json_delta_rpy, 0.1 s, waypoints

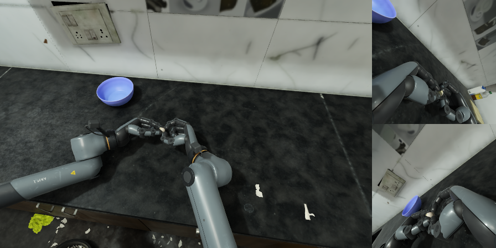R 549 -13 81, 17 97 -20, 97 -19 -13, 0, tips 17 34 108, 25 58 109, 6 44 75, -13 40 67. L 549 6 80, -4 -100 -4, -96 2 28, 0, tips 17 -40 124, 24 -54 125, 6 -44 69, -13 -41 61. Camera 211 -139 584, 60 9 -80, 14 -99 -1

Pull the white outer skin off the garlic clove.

{"right": {"position": {"x": 0.0, "y": -0.1, "z": 0.1}, "thumb": {"thumb_x": 0.8, "thumb_y": 1.3, "thumb_z": -1.1}, "index": {"index_x": 0.0, "index_y": -3.4, "index_z": -1.5}, "middle": {"middle_x": 0.0, "middle_y": 0.0, "middle_z": -2.0}, "ring": {"ring_x": -0.3, "ring_y": -0.3, "ring_z": -1.3}}, "left": {"position": {"x": 0.8, "y": -0.3, "z": 0.1}, "rotation": {"roll": 0.2, "pitch": -0.1, "yaw": -0.1}, "thumb": {"thumb_x": 2.1, "thumb_y": -4.8, "thumb_z": -1.3}, "index": {"index_x": 0.1, "index_y": 4.5, "index_z": -1.5}, "middle": {"middle_x": 0.0, "middle_y": 0.0, "middle_z": 0.8}, "ring": {"ring_x": 0.2, "ring_y": 1.0, "ring_z": 0.8}}}
